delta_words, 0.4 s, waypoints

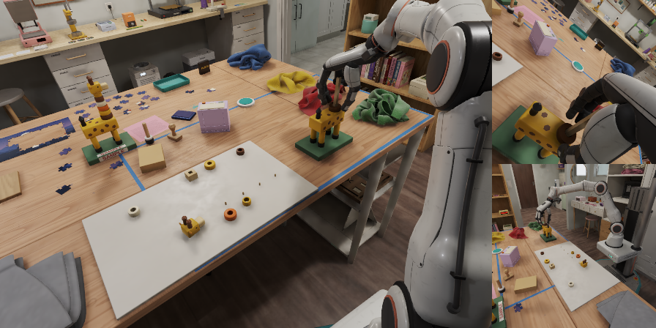R 256 435 833, -3 100 3, -65 -4 76, 47, tips 21 32 177, 34 101 178, 9 101 178, -14 56 91, -31 56 82. Base. Camera 586, -4 63 78, 100 7 0

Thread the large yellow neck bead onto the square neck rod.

R left 20 up 62 near 6 tipaway 0 close 1t500500500i500499500m500500500r500500503l501500502 B500500500
